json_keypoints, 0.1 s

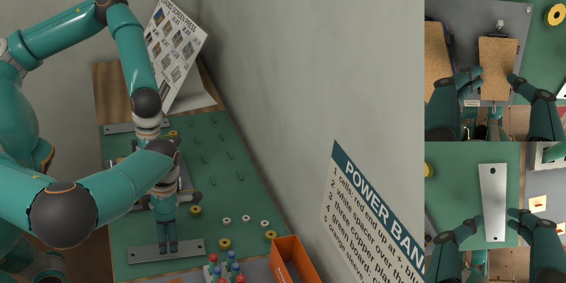R 425 -264 873, 1 0 -100, -5 -100 0, 41, tips 0 -30 145, 12 29 147, -12 29 147. L 418 -57 870, -2 -4 -100, 1 -100 4, 40, tips 0 29 145, 12 -29 147, -12 -29 147. Base. Camera 331 -1036 1690, 20 79 -58, 97 -24 1
{"right": {"points": [423.8, -264.4, 993.1, 426.3, -233.7, 873.1, 423.1, -294.9, 873.1], "thumb": [0.0, -29.6, 145.3], "index": [11.5, 28.6, 146.7], "middle": [-11.5, 28.7, 146.7]}, "left": {"points": [420.7, -51.8, 989.7, 418.1, -87.0, 871.1, 417.6, -26.8, 868.6], "thumb": [0.0, 28.7, 145.4], "index": [11.5, -28.7, 146.8], "middle": [-11.5, -28.7, 146.8]}, "base": [0.0, 0.0, 0.000]}

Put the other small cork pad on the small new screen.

{"right": {"points": [423.7, -264.5, 993.1, 426.2, -233.8, 873.2, 423.0, -295.1, 873.1], "thumb": [0.0, -30.0, 145.4], "index": [11.5, 28.5, 146.8], "middle": [-11.5, 28.6, 146.8]}, "left": {"points": [420.8, -53.1, 988.8, 418.7, -78.5, 869.3, 418.3, -33.3, 868.3], "thumb": [0.0, 23.3, 143.9], "index": [11.5, -24.5, 145.8], "middle": [-11.5, -24.5, 145.9]}}
